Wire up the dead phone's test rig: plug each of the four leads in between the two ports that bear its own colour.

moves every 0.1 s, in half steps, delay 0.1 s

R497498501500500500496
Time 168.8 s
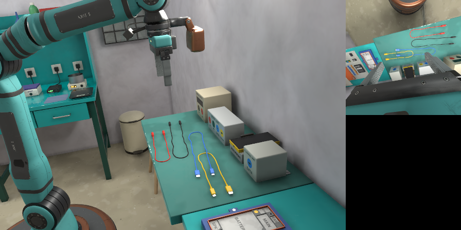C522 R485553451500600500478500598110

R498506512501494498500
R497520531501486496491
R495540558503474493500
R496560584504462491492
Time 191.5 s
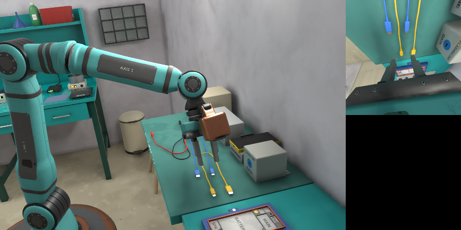C522 R512614423508591459598500520039

R497516486
R498508495500506500500
hold
R497500501500502500500
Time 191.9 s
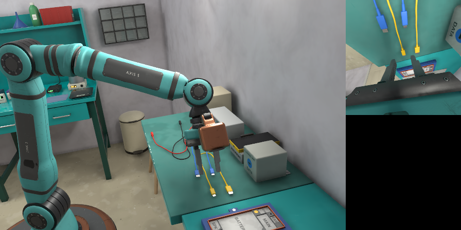C522 R512617420505590458599500511039

hold
hold
hold
hold
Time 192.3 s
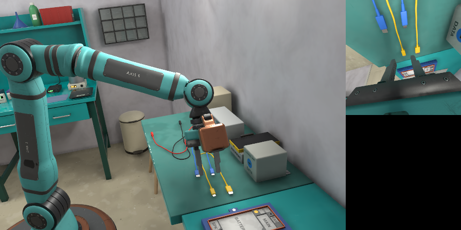C522 R512617420504590457599500511039

hold
hold
R497496503
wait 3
R498516493500500500491
R500536483500500500484
R501552475
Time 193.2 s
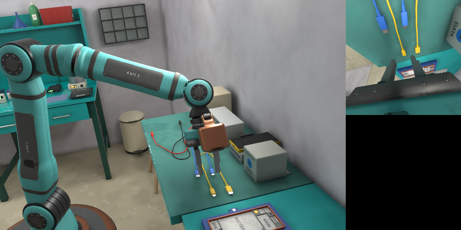C522 R511618420504590457599500511024

R502556473499498497500
R502548477
R500534483
R499520491500500500500
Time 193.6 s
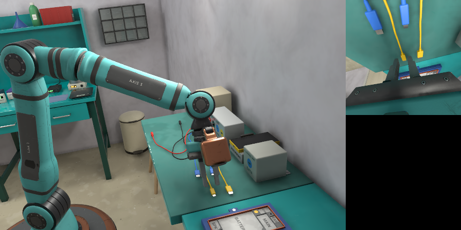C522 R512626416505590457599500511023

hold
hold
R497496501500500500477
hold
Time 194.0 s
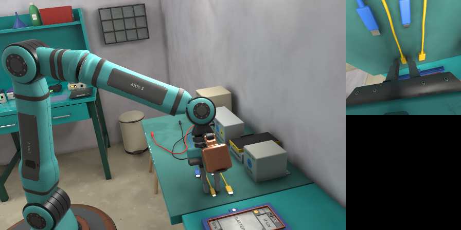C522 R512629415505590457599500511023

hold
hold
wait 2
R499472502500494500500
R501444503500488500500
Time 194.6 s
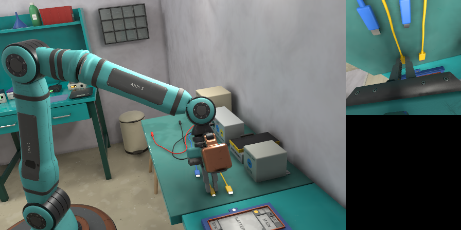C522 R512628415505590457599500512011

R504408508500474500500
R506390517501462498500
R511406538499444497500
R517436558499432497500
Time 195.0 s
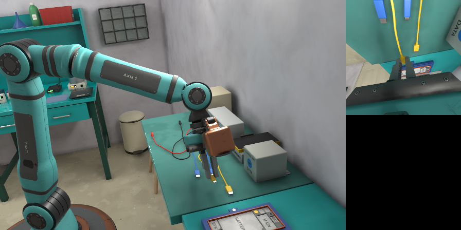C522 R513614417513590459595500530011

R522470572498422499500
R524486579500418500500
R524494584501418498500
R523496588501416498500
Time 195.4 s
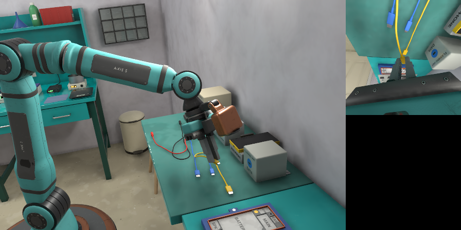C522 R517610429529590468574501568011

R523498588501416498500
R521500587503416499500
R521498587503416499500
R520498589503418499500
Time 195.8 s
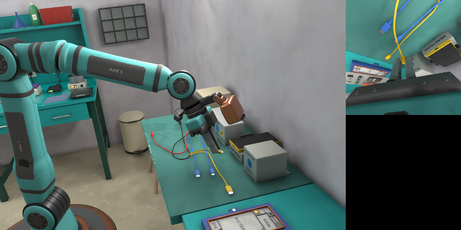C522 R521610443540590484536500593011

R521502587503418499500
R525510582503422499500
R529526564503434499500
R534542547501450498500
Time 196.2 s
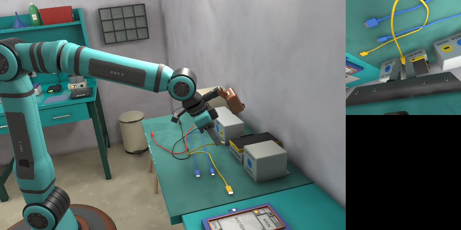C522 R524611454543590501498500600011

R530544528500468500500
R522536515500482500500
R512520507
hold
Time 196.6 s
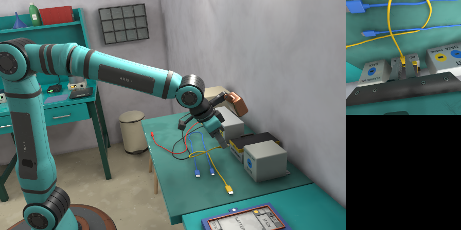C522 R529618459542590509479500598011

hold
hold
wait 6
R504496500
R513496499
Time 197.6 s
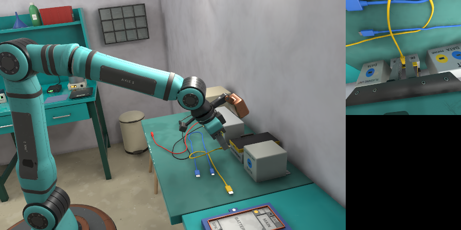C522 R530619459542590509479500598011

R519498501
R523498502
R524498505
R523496507
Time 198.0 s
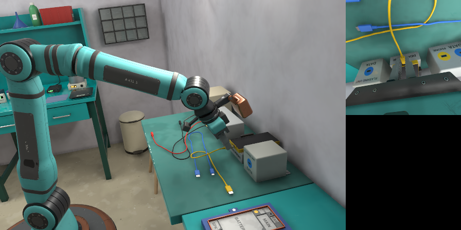C522 R532619459542590509479500598011

hold
hold
R511496504
hold
hold
